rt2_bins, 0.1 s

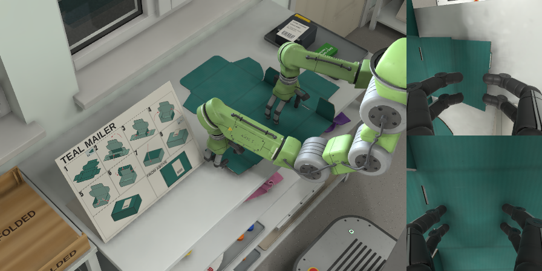R 494 -25 17, 1 1 -100, -1 100 1, 93, tips 19 -54 146, 18 55 147, -18 55 147, -18 -54 146. L 486 273 39, 0 -26 -97, -1 97 -26, 28, tips 18 20 129, 18 -24 131, -18 -24 130, -18 21 129. Base. Camera -205 1071 1370, 46 -46 -76, -71 -70 0

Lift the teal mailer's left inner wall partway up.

0 128 128 128 128 128 128 62 128 128 128 128 128 128 128 128 128 128 128 128 128 128 118 128 128 128 193 128 131 129 128 128 128 128 128 128 128 128 128 128 128 128
